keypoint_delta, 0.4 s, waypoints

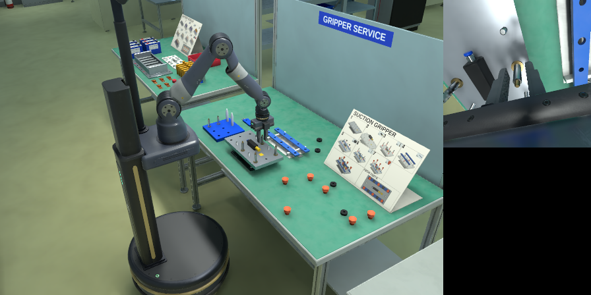R 153 1050 1701, 0 100 0, 88 0 47, 28. Base. Camera 1140, -3 54 84, 100 5 0

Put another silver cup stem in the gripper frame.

R477431523 B500500500
